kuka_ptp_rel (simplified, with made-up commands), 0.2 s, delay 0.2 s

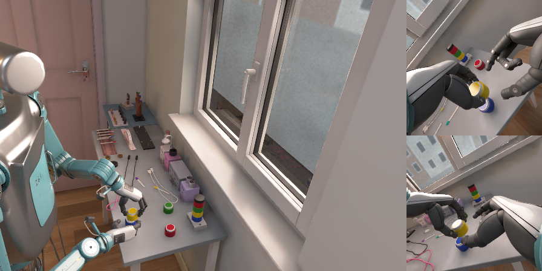R joints 10 29 -55 105 -31 -17 131, 391 18 99, 16 91 -37, 99 -17 1, 36, tips 15 12 124, 15 82 125, 6 44 74. L joints 14 13 -41 117 -8 -85 39, 410 76 90, 1 0 -100, -100 8 -1, 37, tips 15 -21 124, 24 -72 126, 6 -72 125. Torso joints 350. Base. Camera 376 -865 980, 25 84 -49, 97 -23 11

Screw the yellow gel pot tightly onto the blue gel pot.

R: PTP_REL {A1 -1.64, A2 -2.78, A3 2.45, A4 -3.72, A5 -2.46, A6 3.24, A7 -0.39}
R: GRIP(36.1)
L: PTP_REL {A1 -1.04, A2 0.58, A3 0.67, A4 -0.12, A5 -0.44, A6 0.81, A7 1.31}
L: GRIP(22.2)
